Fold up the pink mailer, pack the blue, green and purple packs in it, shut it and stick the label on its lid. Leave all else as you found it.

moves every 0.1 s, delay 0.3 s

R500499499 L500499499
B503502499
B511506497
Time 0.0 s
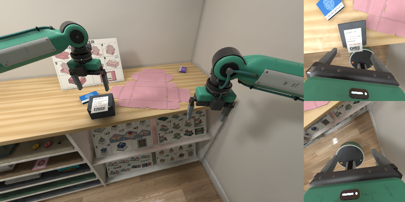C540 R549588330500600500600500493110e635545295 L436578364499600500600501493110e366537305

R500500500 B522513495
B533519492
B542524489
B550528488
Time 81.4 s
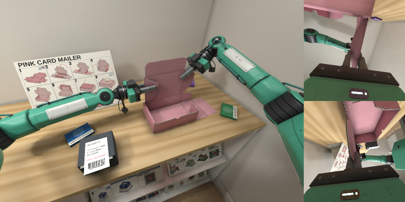C540 R535576388425560472535501406003e606566318 L503580374593501537463498593020e370584308

hold
L501499499
hold
L500500500
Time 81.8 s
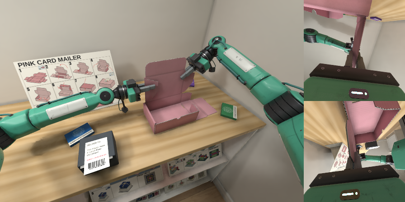C540 R535576388425560471536501407003e606566318 L504579374593501537463498593008e371585308

L501504500500499502500
L500507500499499504500
L500508501e498478505
Le498482504
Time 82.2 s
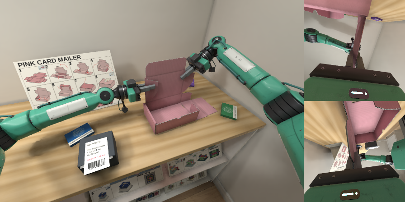C540 R535576388425560471536501407003e606566318 L504579373593501536464498593008e371585308

hold
hold
hold
hold
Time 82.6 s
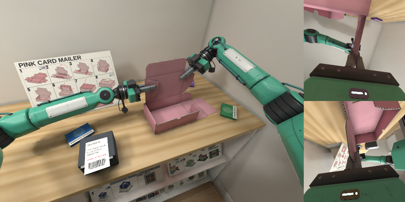C539 R535577389425560472536501407003e606566318 L504580374593502536464498593008e370583309

Le498482504
hold
hold
hold
hold
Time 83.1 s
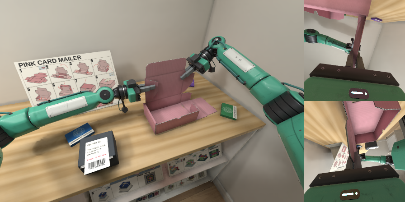C539 R535576389425560472536501407003e606566318 L504580374593502536464498593008e370581309

Le500484504
hold
hold
hold
R499500499 L500503501
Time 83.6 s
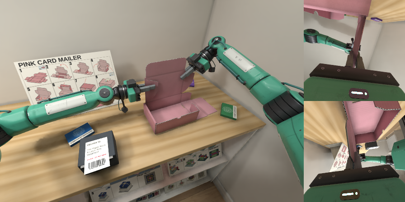C539 R535576389425560472536501407003e606566318 L504580374593502536464498593008e370579310

R498496499 L499498501
R495495499 L495497502
R491496497500502500500 L491498501500500503500
R486498496500503499500 L486500501500501502500
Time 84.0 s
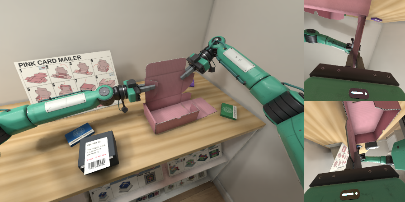C539 R535576389425560472536501407003e606566318 L504580374593502536464498593008e370578310

R483498496499504499500 L482501501500502502500
R479499496499504499500 L478501502500502502500
R477499496499504500500 L476501502500502502500e492512487
R475499495500504500500 L474501501501503502500e492513486
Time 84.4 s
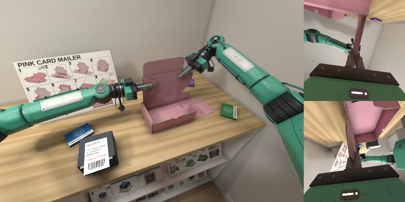C540 R531575388424560473534501406003e606566318 L500578374594503534466498594008e368578307

R473499493500505500500 L472501500501503501500
R472499492499505500500 L472500498500503501500e492510486
R472499491499505500500 L471500497500503501500e492511485
R472499490499504500500 L472500495501502501500e492511484
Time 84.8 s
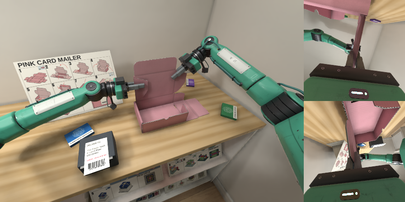C540 R521575387423560478528501404003e605567318 L488579375596504528472498596008e363586299

R473499489500504500500 L473500493501502501500e492510484
R474499487e495500502 L475500491501502501500e492506485
R475499487499503500500e495500502 L476500490500501501500e492505484
R477498488e493500503 L478499490500500501500e493505485
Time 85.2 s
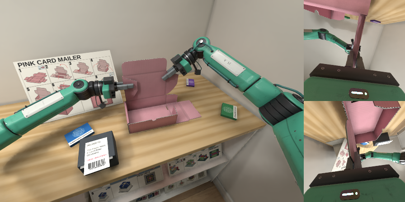C540 R510575384422560482523501403003e604568319 L478579374597504523477498597008e360590294

R478499489e491501504 L480500490e492503485
R482499491e492501503 L484500492e493500488
R485499492e493501503 L487500493e495501490
R489499494e494501502 L491499495e498504493
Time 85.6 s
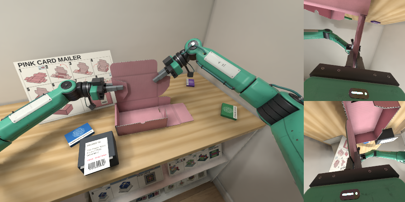C540 R499575379422560485519501402003e602568320 L465579370598504520480498598008e355592285

R493500496e495501502 L495500496e500505496
R497501498e496503501 L499505498
R500503498e498504500 L502509498
Re499502500 L503508499
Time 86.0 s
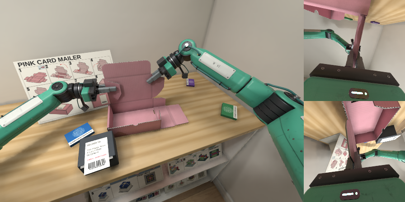C540 R493575377422560485519501402003e600567321 L460579368598504520480499598008e354593281

R501501499
L502507500
hold
R498503499499501500510
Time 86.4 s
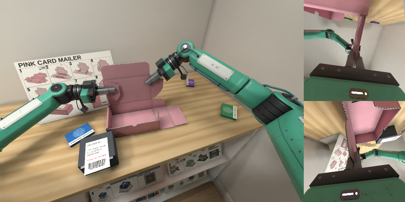C539 R492576377421560485519501402003e599569321 L459580368598503520480498598008e354594281

R498503499499501500506
hold
hold
R502499500
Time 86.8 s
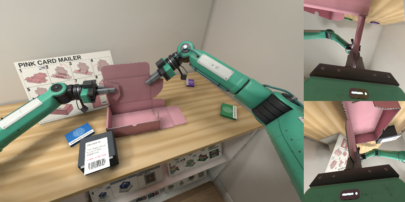C539 R493576377421560485519501402003e599569321 L459580368598503520480498598008e354594281

R502497500
R503496500500500501500
R508502501499499508500
R514509502498499515500
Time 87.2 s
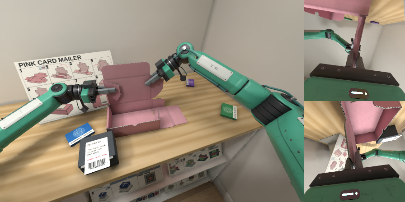C539 R492577377421560485519500402007e599569321 L459580368598503520480498598008e354595281

R518513503498498519500
R517511502497496518500
R511508501495491511500
R504504500494486504500
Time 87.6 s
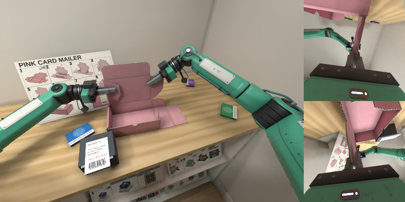C539 R496579377414548483520501402008e603579318 L459580368598503520480498598008e354595281

R500501499494482500500
R500500499493481499497
R500500499493481498500
R500500499494482498504
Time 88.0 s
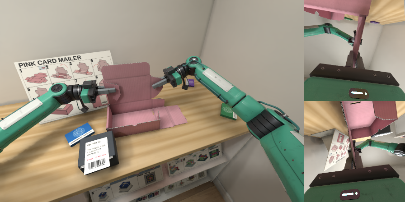C539 R499582378412534467534498406008e595583320 L459580368598503520480498598008e354595281

R501500499495488498500 L500507500500499502500
R504499500498497499522
R521492507501505500500
R538485516504511501500
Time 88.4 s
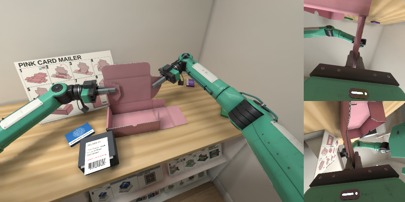C540 R499581378424532443557490418008e580577326 L460580368598503520480498598008e354595281

R543484520507511502500
R537490517510508502470
R523501511513501502500
R514510507516496503500
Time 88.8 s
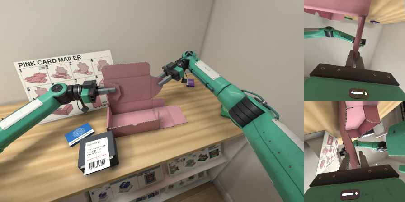C540 R510578383419533451549492413030e590575324 L459580368598502520480497598008e354595281

R508515505517493503500
R508515504518492503500
R508515504518492502500
R508515504518492502500
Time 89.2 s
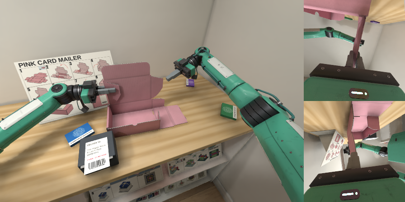C540 R519579388418539458549512414000e592575323 L459580368598502520480497598008e354595281

R507515504518492503500
R507515504518492503500
R506515502518492503500
R503515501518492502500
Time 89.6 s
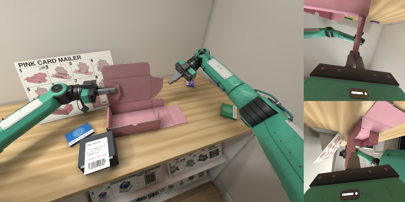C540 R522585390421547460558535426000e592575323 L459580368598502520480497598008e354595281

R500515500518493502500
R499515498518493503500e509506496
R499515498518492503500
R498515498519492503500
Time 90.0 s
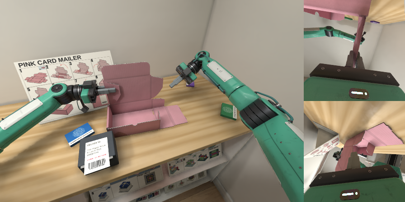C540 R524592391424554464564555446000e594577322 L459580368598502520480497598008e354595281

R497515498519492503500
R498515498518493503500
R497515498518492503500
R497514498518492503500
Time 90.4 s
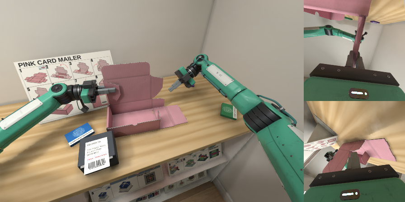C540 R523599390425559471566569470000e598581319 L459580368598502520480497598008e354595281

R496514498517493503500
R494515498516493502500
R486516496512495502500
R480517494508497501500
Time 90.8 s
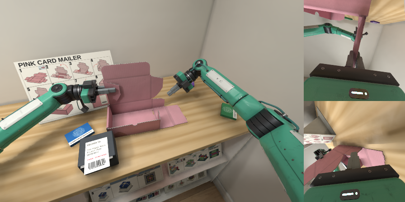C540 R521605390425563479565576497000e601586317 L459580368598502520480497598008e354595281

R480516488504499501500
R486513482502500501500
R495508479505502501500
R502504480509504500500
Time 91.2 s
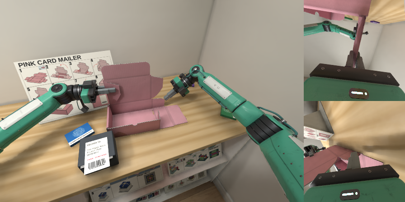C540 R515612388425564484563577513000e601591315 L459580368598502520480497598008e354595281

R501503482514506499500
R501501486517508498500
R501500488517508497500
R500500490516507495500
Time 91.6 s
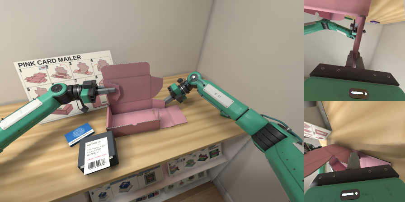C539 R513615380424565493563575518000e611596308 L459580368598502520480497598008e354595281

R498500490514506491500
R495500491511506487500
R494500491510506484500
R494500491509506483500
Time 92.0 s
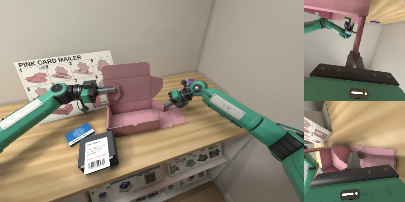C539 R513615376428567516569567527000e618596303 L459580368598502520480497598008e354595281

R493500492506505482500
R493500493503504482500
R492500494500503482500
R491501494497503481500
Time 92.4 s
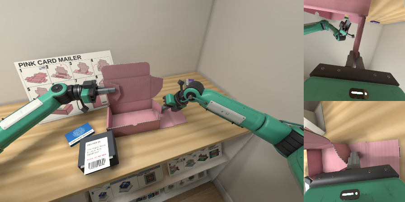C539 R511616372448579534585544529000e617589307 L459580368598502520480497598008e354595281

R489500494495503480500
R486500495495503481500
R479500496496502484500
R473501499498502489500
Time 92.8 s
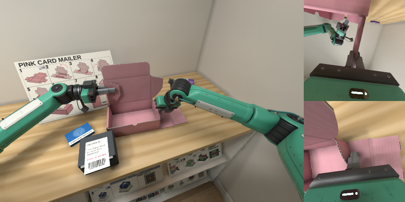C539 R507616369473590535595519525000e605581316 L459580368598502520480497598008e354595281

R470501507506501496500
R471500513513500501500
R482499510511500502500
R495499502503500501500
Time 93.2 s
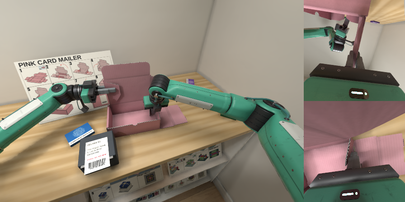C539 R498617369493594532598501521000e589576324 L459580368598502520480497598008e354595281

R508500493494500499500
R518500486487500498500
R529498486485500497500
R537496489485500497500
